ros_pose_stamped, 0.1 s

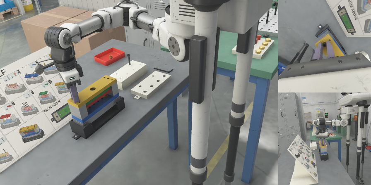R 554 239 160, 0 0 -100, 90 -43 0, 14. Base. Camera -157 702 698, 55 -62 -56, -79 -61 -10
pose: {position: {x: 0.5545, y: 0.2389, z: 0.1595}, orientation: {x: -0.844, y: -0.536, z: -0.001, w: 0.001}}
gripper: {position: 0.0145}
base: {forward: 0.0000, left: 0.0000, turn_left: 0.000}

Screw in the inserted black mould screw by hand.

pose: {position: {x: 0.5542, y: 0.2391, z: 0.1595}, orientation: {x: -0.844, y: -0.536, z: -0.001, w: 0.001}}
gripper: {position: 0.0002}
base: {forward: -0.0002, left: 0.0000, turn_left: 0.000}
